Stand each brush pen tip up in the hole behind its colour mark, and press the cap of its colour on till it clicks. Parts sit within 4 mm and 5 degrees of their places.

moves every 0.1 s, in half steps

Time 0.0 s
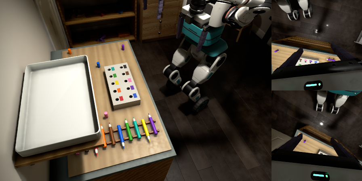C550 R525660541500600500558500418128e525606615 L566652452500600500558500418128e638602462

hold
B500500504
B500500513
B500500526
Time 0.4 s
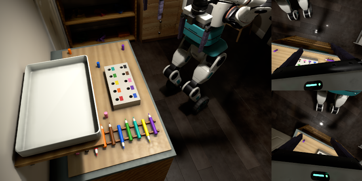C550 R526660539500600500560500420128e525606613 L569652451500600500560500420128e640602463

R502500498 L502500498 B500500539
B500500550
B500500559
R500500498 L502500500 B500500567
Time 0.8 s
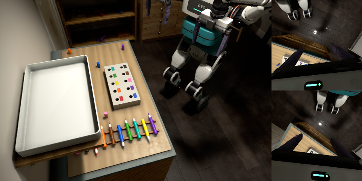C550 R533660522500600500572500431128e520606598 L589652442500600500572500430128e656602465

B500500572
L502500500 B500500575
B500500575
B500500572
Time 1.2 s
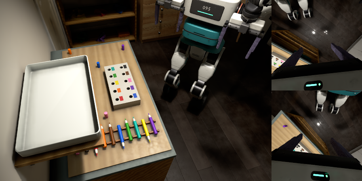C550 R546660503500600500584500446128e517606572 L617652437500600500584500446128e680602473

B500500568
B500500561
B500500553
B500500542
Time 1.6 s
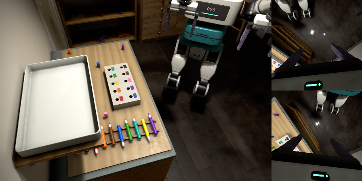C550 R562660487500600500594500465128e520606550 L645652437500600500594500465128e698602485

B500500530
R498500502 L498500500 B500500517
L496500500 B501500506
B506500500
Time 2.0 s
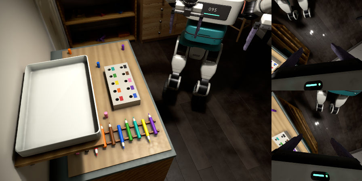C550 R566660485500600500595500469128e521606544 L651652438500600500595500469128e703602489

R498500500 B514500499
B523500500
L500502496 B531500500
B539500500
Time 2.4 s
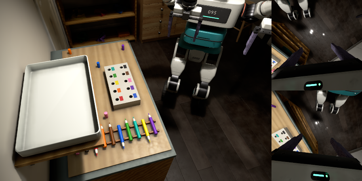C550 R562659474500600500595500469128e518606536 L647652427500600500595500469128e700602480

B546500500
B551500500
B556500500
B561500500
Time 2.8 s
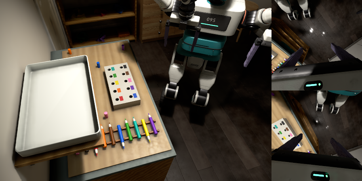C550 R555659452500600500595500469128e511606515 L640652405500600500595500469128e693602459

B565500500
B568500500
B569500499
B570500499
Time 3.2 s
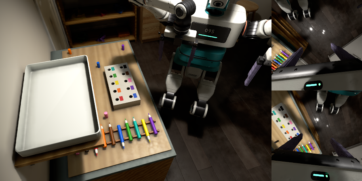C550 R545660424500600500595500469128e502606487 L630652376500600500595500469128e684602431

B569500500
B568500500
B566500500
B562500500
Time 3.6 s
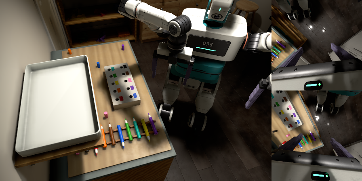C550 R537660399500600500595500469128e493606458 L622652351500600500595500469128e674602402

B557500500
B552500500
B547500500
B540500500
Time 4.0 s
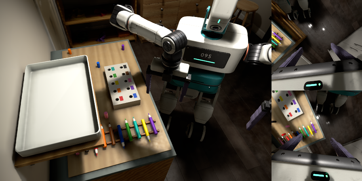C550 R529660374500600500595500469128e485606436 L614652326500600500595500469128e667602380

B533500500
B525500500
B516500500
B508500500
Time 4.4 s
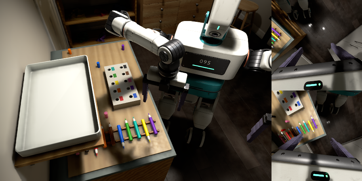C550 R526660365500600500595500469128e482606425 L611652317500600500595500469128e663602369

B502500494
B500500481
L498500500 B499500465
B500500450
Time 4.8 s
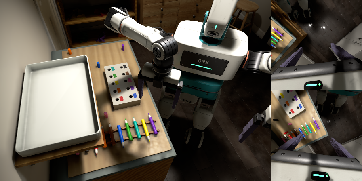C550 R519660370500600500592500462128e480606430 L601652316500600500592500462128e658602365

R496500500 L496500500 B500500440
B501500435
B501500436
B500500443
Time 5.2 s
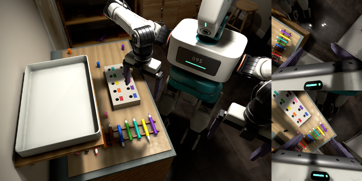C550 R504660385500600500583500445128e477606452 L573652317500600500583500445128e640602353

B500500455
B500500471
L502500498 B500500488
R504500498 L504500498
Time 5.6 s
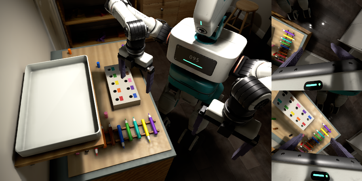C550 R499660392500600500579500439128e478606463 L563652319500600500579500438128e630602349

hold
hold
hold
R500502500 L500502500
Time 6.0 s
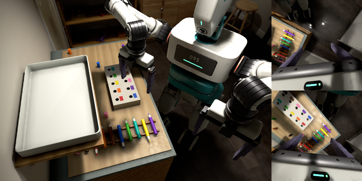C550 R500660392500600500579500439128e478606462 L564652319500600500579500439128e630602349

R500510500e500510500 L500510500e500510500
R500526500e500526500 L500526500e500526500
R500540500e498540500 L500542500e500540500
R500548500e498544500 L500548500e502544498
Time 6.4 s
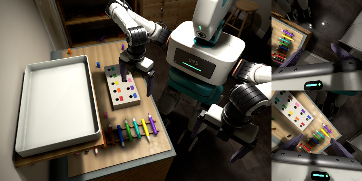C550 R500666392500600500579500439128e478611462 L564659319500600500579500439128e631607349

R500546500e498542500 L500546500e502542498
R500538500e500538500 L500538500e500538500
R500524500e504532500 L500524500e496532502
hold
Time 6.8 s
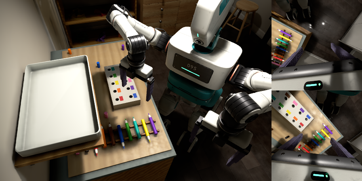C550 R500673392500600500579500439128e478619462 L564666318500600500579500439128e630616349

hold
hold
hold
hold
R491514495498506498460
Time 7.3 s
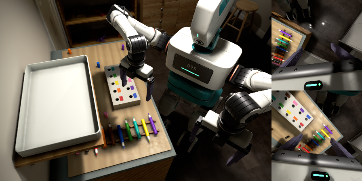C550 R500673392500600500579500439128e478619462 L564665319500600500579500439128e630616349

R485526489494516499460
R483530488490524497460
R487526487488530495500
R489522487487534493460
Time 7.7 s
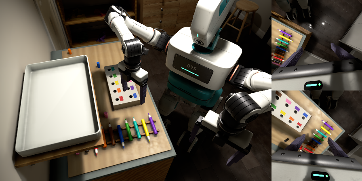C550 R497679389502600493568494427092e475622465 L564666319500600500579500439128e630616349

R489522489487534493460
R487522491487534491460e488508527
R487520491489534491477
R489520491489532491500
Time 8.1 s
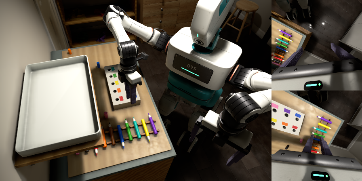C550 R494684387505598483546483413031e472624471 L564665319500600500579500439128e630616349

R489522489489532489500
R489522489489532489500
R489520491489532489500
R489518491489532487500
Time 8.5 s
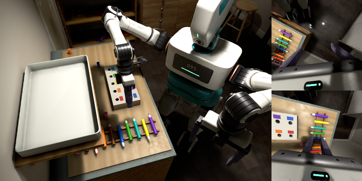C550 R492688385507596473522473406031e469628476 L564666319500600500579500439128e630616349

R487520489489532485500e490514525
R487522489489532485500e492512523
R489520491491532485500
R489520491491532485500
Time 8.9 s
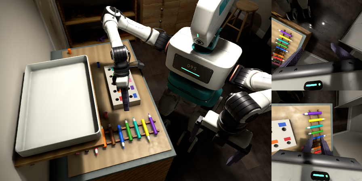C550 R489692383510593464498465407031e467631481 L564665319500600500579500439128e630616349

R487520489490530483500
R489520489490530483500
R487520491490530483500
R489520491492530481500
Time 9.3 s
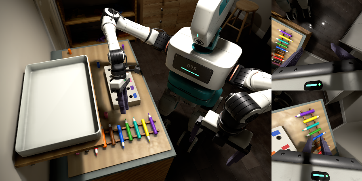C550 R486697381512588454468460414031e465636486 L564666319500600500579500439128e630616349

R489520491492528479500
R487522489492528479500
R487522491492528479500e496514518
R489518491492528479500
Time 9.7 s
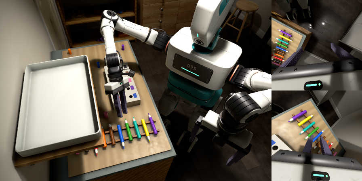C550 R484702378515583446444462426031e464640489 L564666319500600500579500439128e630616349

R489518489492528479500e491528517
R487520489492528477500e490538517
R485522491492526477500e491534517
R487520491492524477500
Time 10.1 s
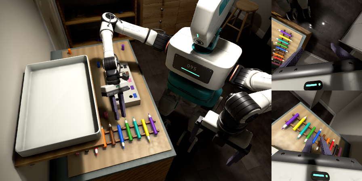C550 R481706376517576437424469442031e462646493 L564666319500600500579500439128e630616349

R487520491494524474500
R487520491493524472500
R487518489493524472500
R487520489493524472500
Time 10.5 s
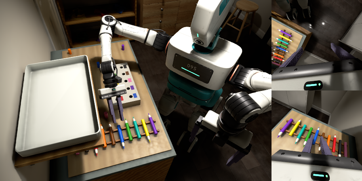C550 R478710374519570431412481457031e461651495 L564666319500600500579500439128e630616349

R483522490494524474500
R475528486494520476500
R468530481496514480500
R464524481497508488500
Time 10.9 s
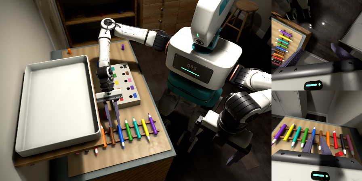C550 R474716372520563425404498472031e460656495 L564666319500600500579500439128e630616349

R466514485
R479506492
hold
hold
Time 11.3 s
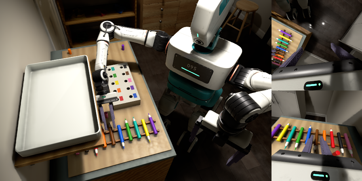C550 R468718369521561424403500474031e460659493 L564666319500600500579500439128e630616349

hold
R501514490
R504528482
R506534479
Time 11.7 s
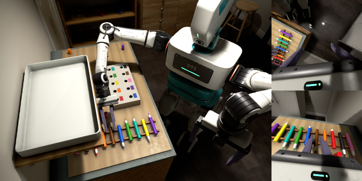C550 R469722366520561424403500474031e459659491 L564666319500600500579500439128e630616349

R506532481
R505524486
R501516490
R500508496
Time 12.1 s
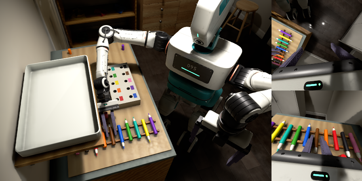C550 R469727364520561424403500474031e459661486 L564666319500600500579500439128e630616349

hold
hold
R500500500500500500469
hold
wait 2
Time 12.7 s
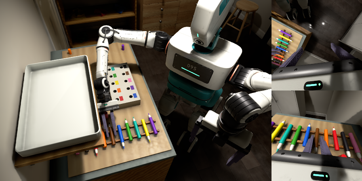C550 R469727364520561424403500474028e459661486 L564666319500600500579500439128e630616349

R500500498
hold
hold
hold
R500480500
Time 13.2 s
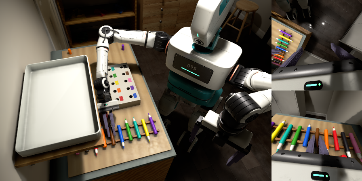C550 R469727363521561424403500474017e458661486 L564666319500600500579500439128e630616349

R500462502502500500500e503476508
R501452514505506491500e505468516
R502454526507512483500
R503468536508516477500
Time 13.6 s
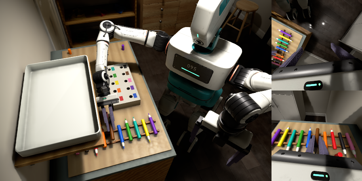C550 R470717367521562424402509481017e460656490 L564666319500600500579500439128e630616349

R504484542510518473500
R504492544511520471500
R504498544511520471500
R504498544511520471500e508514541
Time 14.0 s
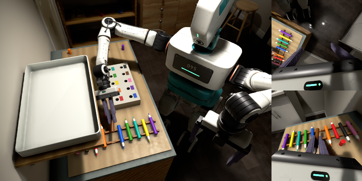C550 R471715377523563426405531497017e461656499 L564666319500600500579500439128e630616349

R502496544511520471500e508520541
R502496544514520473500e510518543
R502494544514520475500e509520537
R500492544514520475500e511518535
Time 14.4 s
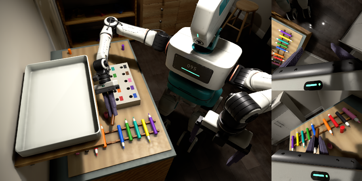C550 R471714387525565428414550515017e464660508 L564665319500600500579500439128e630616349

R498490546516520472500
R500488544516522472500
R500488542516522474500
R500488544516520476500
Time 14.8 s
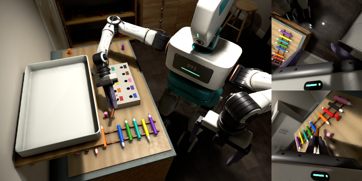C550 R471711397527568431430563535017e467663516 L564666319500600500579500439128e630616349

R498488544516520476500
R500486544516522476500
R502486546516522476500
R502486546518522476500
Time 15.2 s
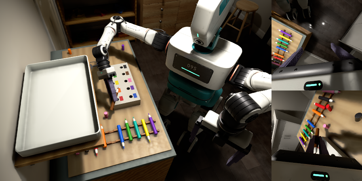C550 R471708407528570435450569552017e471667523 L564666319500600500579500439128e630616349

R502486546518522476500
R504486548518522478500
R504486548518522478500
R506490548518524478500
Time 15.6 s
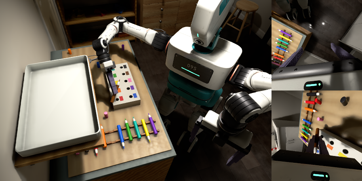C550 R472706416529573439469568567017e474670528 L564666319500600500579500439128e630616349

R508492547518524478500e518524520
R508492547518522478500e516524519
R508492547518522478500e516520517
R508494547518524478500e518518518
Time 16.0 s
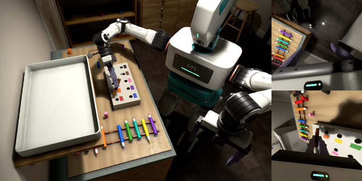C550 R474704426531576443494562579017e478675532 L564666319500600500579500439128e630616349

R508494547518524478500e515520513
R508494547518522478500e515516515
R508494547518522480500e515514513
R510496547520524480500
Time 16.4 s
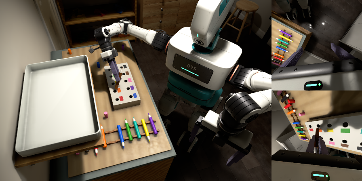C550 R476703437533578447518550585017e482680536 L564666319500600500579500439128e630616349

R510494547518524478500
R508496547518524478500
R508496547518524478500
R508496547518524480500
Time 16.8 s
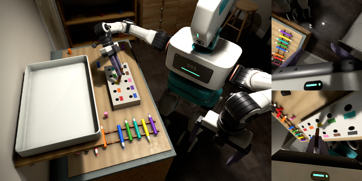C550 R479701449537579451544531584017e487682539 L564666319500600500579500439128e630616349

R508496545518522480500
R508498545518522478500
R506498546518524478500
R506500542516524480500
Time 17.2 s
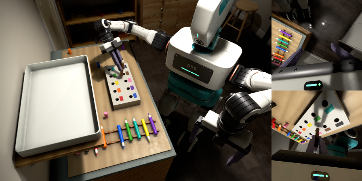C550 R480701459541579454562512577017e491684542 L564666319500600500579500439128e630616349

R507502537517520484500
R507504530513514487500e515490513
R504504520509510491500e513486513
hold
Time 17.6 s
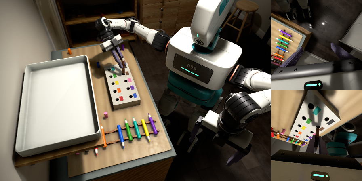C550 R482702464543579457571500571017e495683545 L564666319500600500579500439128e630616349

R500502502502502498500
hold
R500500500
R500500500
R498508500
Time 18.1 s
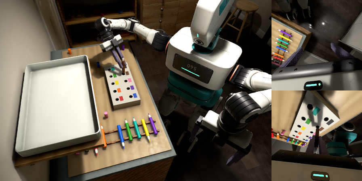C550 R482702464544579457571499570017e495683545 L564666319500600500579500439128e630616349

R496518500498500500500e509496505
R498524500e513492509
R498528500e513492509
R500536500e515496511
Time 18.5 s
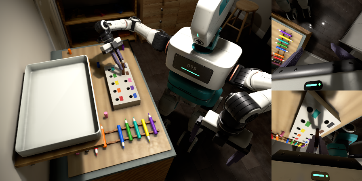C550 R481707464544579456571500571017e497682547 L564665319500600500579500439128e630616349

R500542500e515500509
R500538500e511504505
R500528500500500502514
R500516500
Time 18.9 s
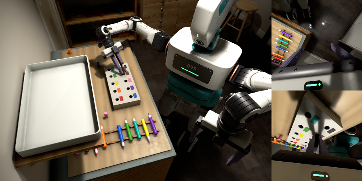C550 R481714464544579456571500571017e500682548 L564666319500600500579500439128e630616349

R500506500500500500500
hold
hold
hold
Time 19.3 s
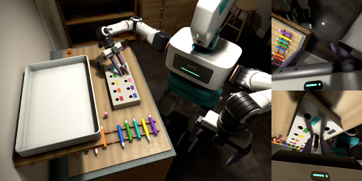C550 R481715464543579456571500571031e500682548 L564666319500600500579500439128e630616349

hold
hold
hold
hold
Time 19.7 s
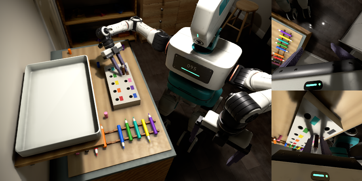C550 R481715464543579456571500571031e500682548 L564666319500600500579500439128e630616349

hold
hold
hold
hold
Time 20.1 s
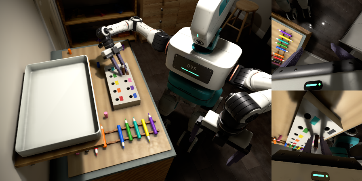C550 R481715464543579456571500571031e500682548 L564666319500600500579500439128e630616349

R487470511
R474444522
R468446519500502500500e483480493
R465460509498504500500e483478493
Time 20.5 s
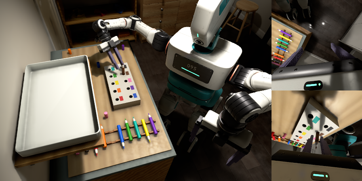C550 R476706468543579455572501570031e498680547 L564665319500600500579500439128e630616349

R461476492496506498500
R461492471496508498500
R459506446496512498500
R457516426494514499500
